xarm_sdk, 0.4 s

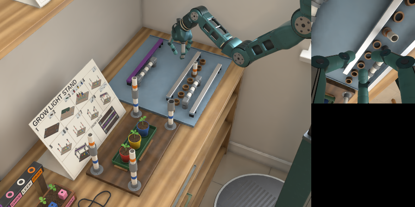R 619 22 175, 1 0 -100, -93 -37 -1, 32, tips 0 -24 153, 21 12 153, -21 12 152. Base. Camera -348 1134 1327, 50 -49 -71, -70 -71 0
arm.set_servo_cartesian([619.4, 22.5, 174.7, -179.6, -0.1, -68.4])
arm.set_gripper_position(186)
arm.move_thumb(0.0, -24.5, 152.8)
arm.move_index(21.4, 12.4, 152.6)
arm.move_middle(-20.9, 12.1, 151.9)
base.move(0.0, 0.0, 0.0)

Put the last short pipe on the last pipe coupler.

arm.set_servo_cartesian([619.7, 23.3, 174.6, -179.6, -0.2, -68.4])
arm.set_gripper_position(184)
arm.move_index(21.3, 12.5, 152.2)
arm.move_middle(-20.7, 12.6, 151.9)
base.move(-39.7, 3.3, -9.6)
